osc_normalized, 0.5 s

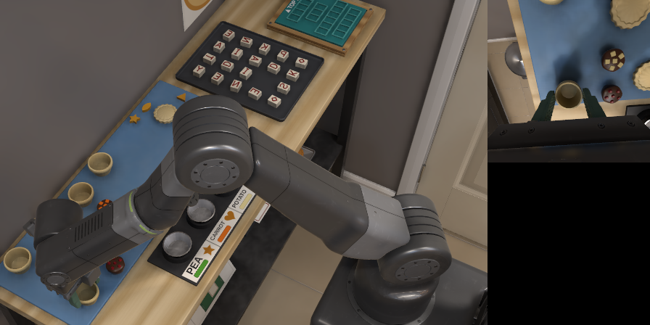R 571 273 41, 0 0 -100, -1 -100 0, 48. Base. Camera 13 663 1226, 29 -54 -79, -88 -48 0

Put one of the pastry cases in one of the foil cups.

[-0.020, -0.040, 0.180, 0.000, 0.000, 0.000, 0.16, 0.000, 0.000, 0.000]
